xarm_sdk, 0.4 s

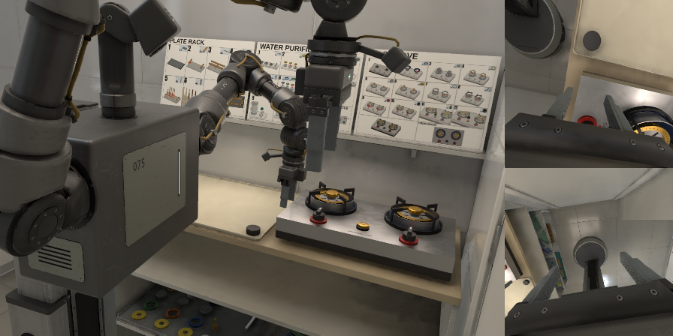R 450 -76 479, 0 0 -100, 0 -100 0, 110. L 256 555 140, -5 1 -100, 9 100 0, 58. Base. Camera 542 -656 631, -31 90 -30, 94 34 5
right.set_servo_cartesian([450.2, -76.0, 478.9, 180.0, 0.0, 0.0])
right.set_gripper_position(850)
left.set_servo_cartesian([255.8, 555.2, 140.1, 179.9, -3.0, 174.6])
left.set_gripper_position(447)
base.move(0.0, 0.0, 0.0)

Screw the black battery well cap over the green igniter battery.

right.set_servo_cartesian([450.2, -76.4, 478.9, 180.0, 0.0, 0.0])
left.set_servo_cartesian([200.2, 552.4, 113.4, 179.9, -1.6, 193.8])
